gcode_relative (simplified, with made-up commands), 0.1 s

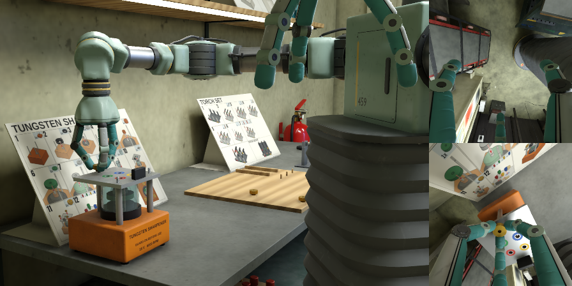R 619 -239 181, 0 0 -100, -98 21 0, 18, tips 0 -18 145, 15 7 146, -16 8 145. L 346 359 387, 0 0 -100, 0 -100 0, 142, tips 0 82 147, 71 -41 147, -71 -41 147. Base. Camera 537 852 397, -16 -97 -16, -99 16 0

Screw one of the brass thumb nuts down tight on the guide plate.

T1 G91 G1 X-0.2 Y0.6 Z0.0 A0.0 B0.0 C-11.8 S4.0
